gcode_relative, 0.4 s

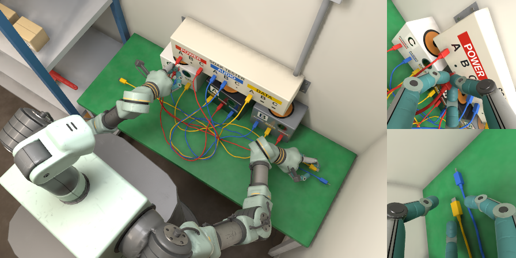R 598 -371 43, 44 -69 -58, -31 49 -82, 44, tips 0 -30 146, 26 15 146, -26 15 146. L 512 180 261, 85 14 -51, 51 8 86, 5, tips 0 5 145, 12 -5 145, -12 -5 145. Base. Camera 60 -323 1372, 27 26 -93, 63 -77 -3

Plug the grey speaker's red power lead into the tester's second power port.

T1 G91 G1 X-0.2 Y0.8 Z0.2 A0.0 B0.0 C0.0 S44.3
T2 G91 G1 X30.6 Y-4.0 Z-22.5 A-0.4 B0.0 C-1.2 S0.0
T2 M100 (index) -1.0 -1.0 -0.1
T2 M100 (middle) 1.0 -0.3 -0.2
